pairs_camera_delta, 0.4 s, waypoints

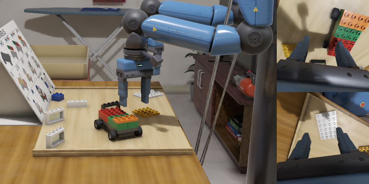R 40 -81 1680, -2 96 27, 66 22 -72, 62. L -12 24 1331, -2 96 27, -85 12 -51, 62. Base. Camera 482, 2 -96 -27

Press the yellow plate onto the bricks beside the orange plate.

R: position x=+0 y=+0 z=+0 | L: position x=+32 y=+2 z=+127 rotation rx=+0.6 ry=-4.4 rz=-1.2 | base forward=+0 left=+0 turn_left=+0.0
